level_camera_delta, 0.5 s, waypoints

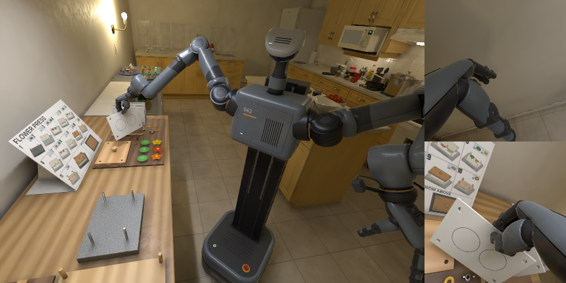R -460 492 1036, -7 100 2, -93 -7 36, 0, tips 21 54 117, 25 68 127, 6 66 126, -13 40 67. L 444 432 251, 0 100 1, -42 -1 91, 96, tips 17 13 122, 29 -106 123, 6 -107 125, -18 -107 121. Camera 1548, 4 53 85, 100 -8 0

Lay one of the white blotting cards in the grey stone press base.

R527506418496437477500t502511493i499490498m500493498r500500500 L500500500
